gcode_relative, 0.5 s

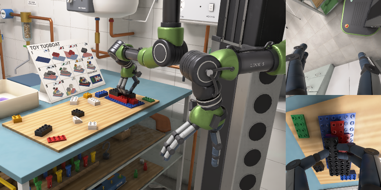R 127 -540 55, -3 0 -100, 84 54 -2, 16, tips 0 -18 127, 12 16 130, -12 16 129. L 148 221 140, 28 0 -96, -96 0 -28, 126, tips 0 75 145, 12 -74 147, -12 -74 147. Base. Camera 470 819 529, -28 -90 -32, -96 28 5

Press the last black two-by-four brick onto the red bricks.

T1 G91 G1 X29.7 Y21.6 Z17.0 A0.4 B-0.2 C8.6 S20.2
T1 M100 (thumb) 0.0 -1.0 1.9
T1 M100 (index) 0.0 1.8 1.0
T1 M100 (middle) 0.0 2.7 0.9
